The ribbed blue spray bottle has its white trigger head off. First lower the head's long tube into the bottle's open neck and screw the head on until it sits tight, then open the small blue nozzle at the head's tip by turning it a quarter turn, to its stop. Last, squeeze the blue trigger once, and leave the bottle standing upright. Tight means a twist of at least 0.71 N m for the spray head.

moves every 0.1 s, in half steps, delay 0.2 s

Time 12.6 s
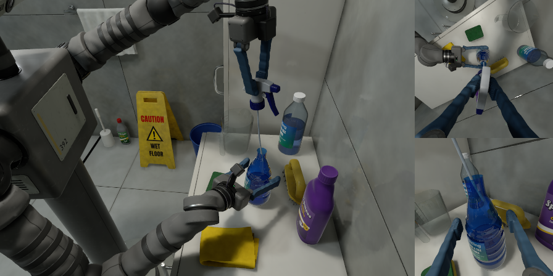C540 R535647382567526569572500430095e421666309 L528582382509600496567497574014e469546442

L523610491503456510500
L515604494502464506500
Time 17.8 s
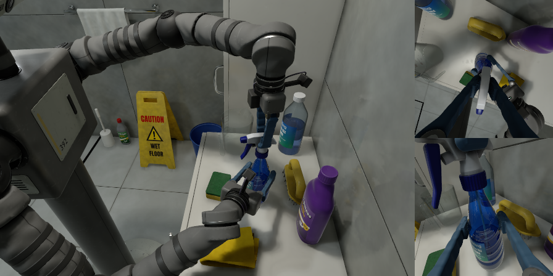C540 R534647383547526584587500451059e431660300 L532615379500600500495500400014e474558438

R498498501500488500500 L500502500500630500500
R498498501500488500500 L500502500500630500500
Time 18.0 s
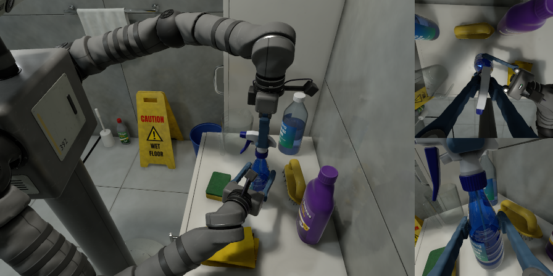C540 R534647383543526586589500455059e432658299 L532615379500600500456500410014e473557438

R498498501500490500500 L500502500500630500500
R500498500500490500500 L500502500500632500500
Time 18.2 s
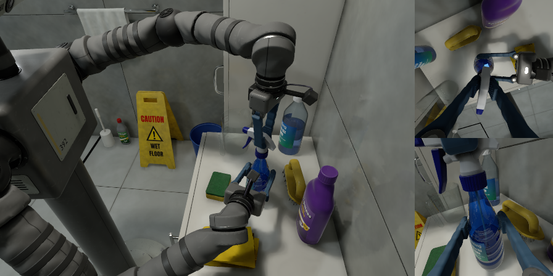C540 R534647383540526588591500458059e434657298 L532615379500600499424500435014e473557438

R499498498500492500500 L500502500500632500500
L500502500500630500500
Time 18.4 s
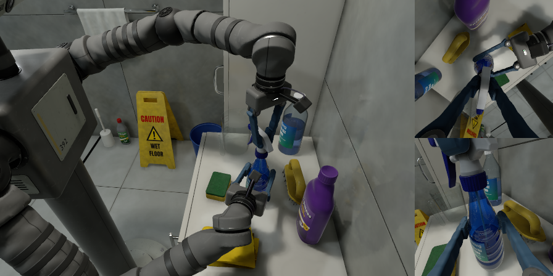C540 R534647383538526589592500461059e435656298 L532615379500600499405500470014e473556438

R500498500 L500504500500630500500
L500504500500630500500
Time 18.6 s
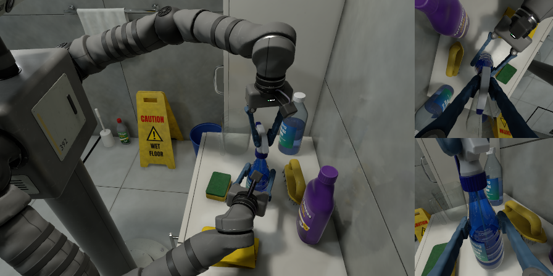C540 R534647383536526590593500463059e436656297 L532615379500600499401500510014e473555438

L500506500500630500500
L500506500500620500500
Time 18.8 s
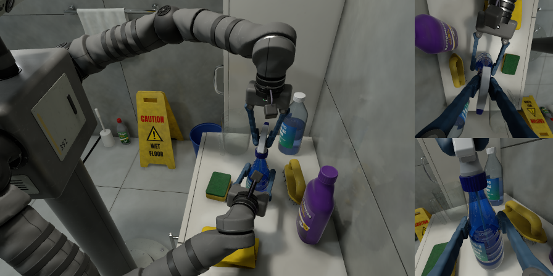C540 R534647383536526590593500463059e436656297 L532616379500600500412500548014e472555437

L500506500500606500500
L500506500500588500500
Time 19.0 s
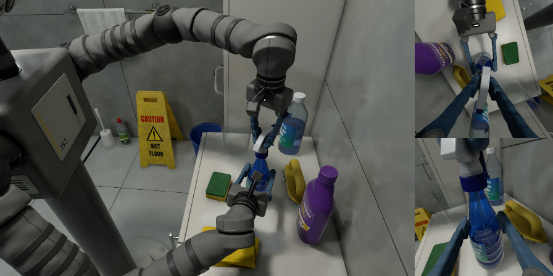C540 R534647383536526590593500463059e436656297 L532616379500600500437500578014e472554437

L500506500500574500500
L500506500500560500500
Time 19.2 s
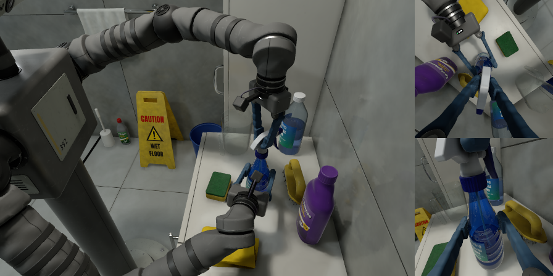C540 R534647383536526590593500463059e435656297 L532616379500600500461500592014e472554437

L500506500502548499500
R499498498500494500500 L501506502502532499500
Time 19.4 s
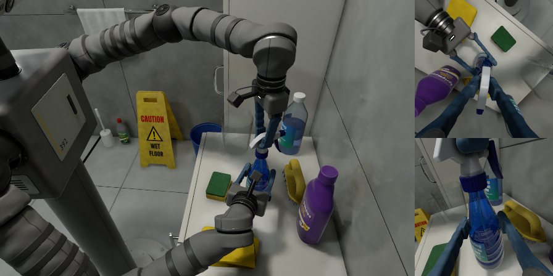C540 R534647383538526589592500461059e435656298 L532616379499600500479500598014e472554437

hold
R498500497
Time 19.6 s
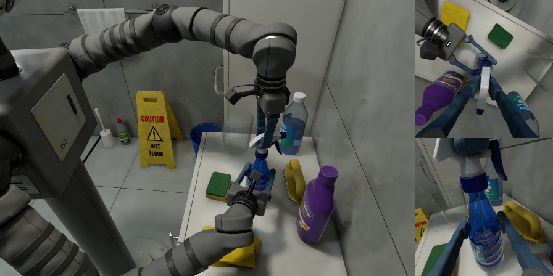C540 R534647383538526589592499461058e435656298 L532616379499600499489501599014e472553437

hold
R498500497
